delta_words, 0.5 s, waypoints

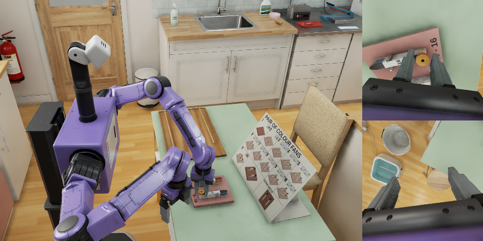R -8 858 739, 0 100 0, 66 0 75, 94. L 98 1054 1005, 0 100 0, -97 0 26, 33. Base. Camera 1910, 1 56 83, 100 -1 0

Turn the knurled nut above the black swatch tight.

R right 0 L left 1 cw 11 close 15 B500500501
